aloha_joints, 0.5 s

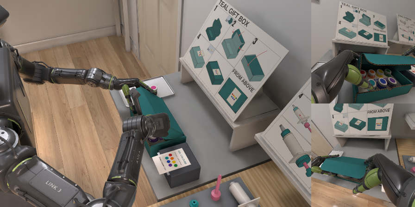R joints 82 58 -88 119 64 -42 89, 476 -92 166, -7 67 -74, 99 -3 -12, 64, tips 15 -7 125, 15 100 125, 6 44 74, -10 40 66, -21 39 60. L joints 15 40 -33 113 25 -25 68, 510 93 100, 33 -76 -55, -92 -14 -36, 67, tips 15 7 125, 15 -106 124, 6 -44 74, -10 -40 66, -21 -39 60. Torso joints 358. Base. Camera 227 -794 951, 26 68 -68, 93 -36 -1
[0.262, 0.694, -0.568, 1.981, 0.432, -0.438, 1.187, 0.69, 0.015, 0.007, 0.125, 0.015, -0.106, 0.124, 0.006, -0.044, 0.074, -0.010, -0.040, 0.066, -0.021, -0.039, 0.060, 1.427, 1.005, -1.543, 2.070, 1.118, -0.737, 1.546, 0.67, 0.015, -0.007, 0.125, 0.015, 0.100, 0.125, 0.006, 0.044, 0.074, -0.010, 0.040, 0.066, -0.021, 0.039, 0.060, 0.358, 0.000, 0.000, 0.000]

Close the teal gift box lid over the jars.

[0.259, 0.692, -0.566, 1.983, 0.429, -0.440, 1.188, 0.68, 0.015, 0.007, 0.124, 0.015, -0.102, 0.125, 0.006, -0.043, 0.074, -0.010, -0.040, 0.066, -0.021, -0.039, 0.060, 1.463, 0.976, -1.542, 2.024, 1.321, -0.815, 1.472, 0.66, 0.015, -0.007, 0.124, 0.015, 0.099, 0.125, 0.006, 0.044, 0.074, -0.010, 0.041, 0.066, -0.021, 0.039, 0.059, 0.358, 0.000, 0.000, 0.000]
